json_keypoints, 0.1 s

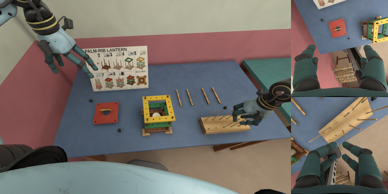R 409 -381 217, 0 1 -100, -34 -94 -1, 13, tips 19 -14 131, 19 15 131, -19 14 131, -19 -14 131. L 381 309 435, 0 0 -100, 0 -100 0, 112, tips 19 66 131, 19 -66 131, -19 -66 131, -19 66 131. Base. Camera 122 11 722, 54 10 -84, 17 -98 0
{"right": {"points": [408.6, -382.8, 336.7, 414.4, -366.1, 216.9, 403.2, -396.7, 216.6], "thumb": [18.5, -14.2, 131.2], "index": [18.6, 14.5, 131.3], "middle": [-18.6, 14.1, 131.0], "ring": [-18.6, -13.7, 131.2]}, "left": {"points": [381.7, 309.6, 554.8, 381.5, 243.6, 434.8, 381.4, 375.3, 434.7], "thumb": [18.6, 66.1, 131.0], "index": [18.6, -66.1, 131.0], "middle": [-18.6, -66.1, 131.0], "ring": [-18.6, 66.1, 131.0]}, "base": [0.0, 0.0, 0.000]}

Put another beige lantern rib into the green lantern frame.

{"right": {"points": [408.2, -397.3, 335.4, 413.7, -382.1, 215.4, 402.6, -412.2, 215.4], "thumb": [18.5, -14.2, 131.4], "index": [18.6, 14.6, 130.7], "middle": [-18.6, 14.4, 130.6], "ring": [-18.6, -13.9, 131.0]}, "left": {"points": [381.9, 309.7, 554.7, 381.7, 243.6, 434.8, 381.7, 375.3, 434.6]}}
